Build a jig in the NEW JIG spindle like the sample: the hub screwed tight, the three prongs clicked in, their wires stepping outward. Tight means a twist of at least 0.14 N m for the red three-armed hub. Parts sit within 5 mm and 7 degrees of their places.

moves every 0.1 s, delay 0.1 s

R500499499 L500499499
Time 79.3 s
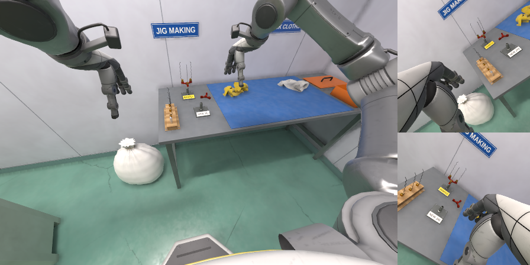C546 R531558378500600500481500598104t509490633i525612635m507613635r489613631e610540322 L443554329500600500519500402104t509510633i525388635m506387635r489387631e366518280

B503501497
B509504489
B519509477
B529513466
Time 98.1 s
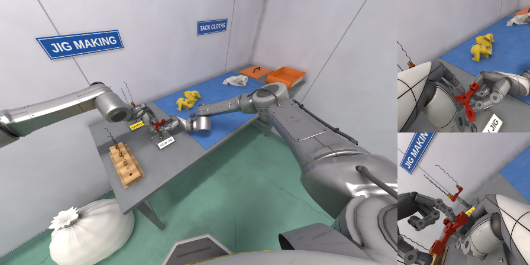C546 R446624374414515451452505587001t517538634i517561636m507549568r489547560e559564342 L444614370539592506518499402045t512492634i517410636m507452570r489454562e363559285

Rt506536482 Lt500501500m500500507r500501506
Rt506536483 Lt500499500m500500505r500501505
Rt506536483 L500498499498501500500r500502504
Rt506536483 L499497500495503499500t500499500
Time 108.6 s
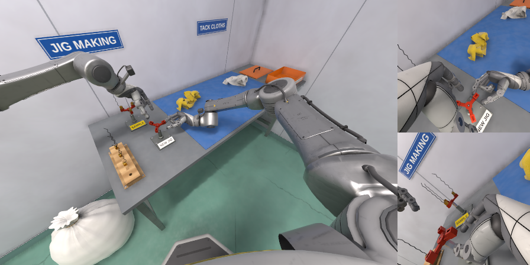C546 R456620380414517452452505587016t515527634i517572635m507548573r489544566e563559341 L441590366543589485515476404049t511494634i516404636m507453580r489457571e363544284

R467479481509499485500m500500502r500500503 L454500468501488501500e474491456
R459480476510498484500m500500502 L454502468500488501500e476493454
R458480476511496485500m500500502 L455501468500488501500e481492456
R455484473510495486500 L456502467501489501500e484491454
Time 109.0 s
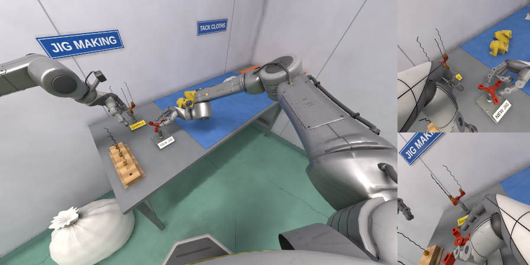C546 R446612375420539455452503588020t514525634i516576636m507548576r489544571e557542342 L421590353544590494533478408049t511494634i516404636m507453580r489457571e351539265

R446483466509493488500m500500502r500500503 L456502467501489501500
R444496466510494487500r500499503 L452502464501488501500
R452505475509495488500r500500501 L453504466501488501500
R458514480508496490500 L458505469500489502500
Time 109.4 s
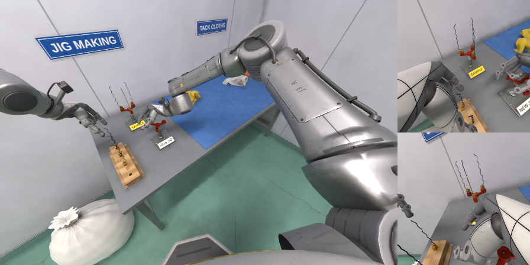C546 R427609365433560456445501584020t514525634i516576636m507547579r489544571e536526338 L402591340543590504548481415049t511494634i516404636m507453580r489457571e345534244

R462519483507496492500 L461505470500489502500
R467521485505497494500 L460506469501489502500
R472519487504498496500 L458507467501489501500
R479515489503499497500 L458507465501489501500
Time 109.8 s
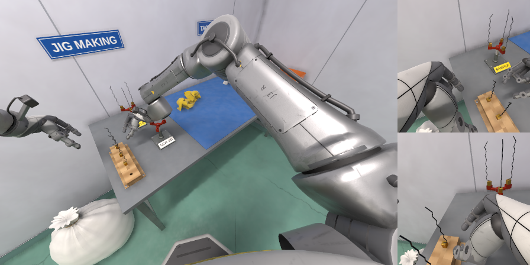C546 R410617357445572458440501580020t514525634i516576636m507547580r489544571e511525330 L383594328539591512562483424049t511494634i516404636m507453580r489457571e345529223

R486511492502500498500 L459507466501489501500
R493505496502500499500 L459507467501489502500
R499501499501500500500 L460507469500489502500
L464506471500490501500
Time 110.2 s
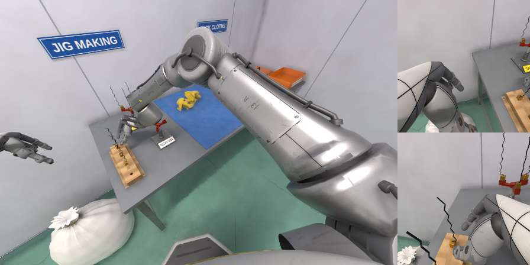C546 R403622355448575460439500579020t514525634i516576636m507547580r489544571e502528326 L365598314536591520574485435049t511494634i516404636m507453580r489457571e349522206

L469506475501491501500
L476504480501493501500
L483503486500495501500
L492501492e500502497
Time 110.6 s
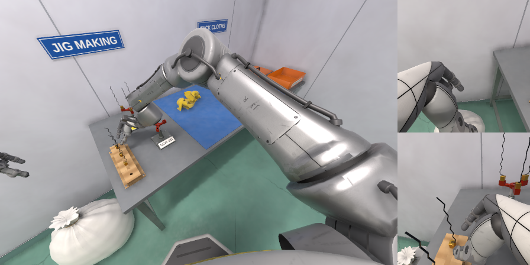C546 R403622355448575460439500579020t514525634i516576636m507547580r489544571e502528326 L351600304532591525582487445049t511494634i516404636m507453580r489457571e353517197

L498500497
hold
hold
hold
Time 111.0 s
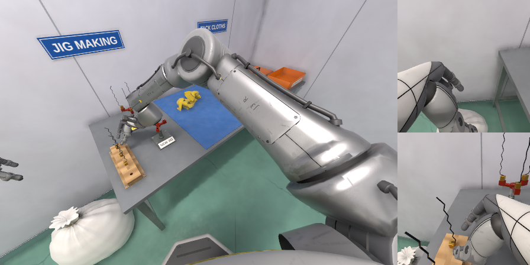C546 R403623355448575460439500579020t514525634i516576636m507547580r489544571e502529326 L348601302531592526583487447049t511494634i516404636m507453580r489457571e354517195

hold
L502498500
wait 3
R499503497t500503500i500496500
R496508494t501504500i500495500
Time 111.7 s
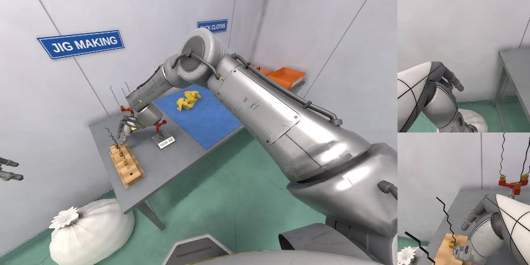C546 R403623355448575460439500579020t514525634i516576636m507547580r489544571e502529326 L348601302531592525583487447049t511494634i516404636m507453580r489457571e354517195

R493512492i500494500
R492513492500501500500t500504500i500494500
R493512492i500494500
R494509493501501500500t500503501i500494500
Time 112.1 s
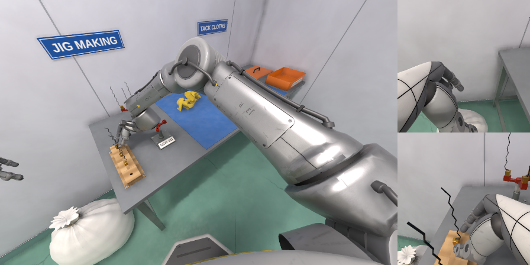C546 R400627352448575460439500580013t515529634i516570636m507547580r489544571e500533326 L348601302531592525583487447049t511494634i516404636m507453580r489457571e354517195

R497504496t501503501i501494500
Rt501504500i501494500
Rt501506500i501494500
Rt501506500i501494500
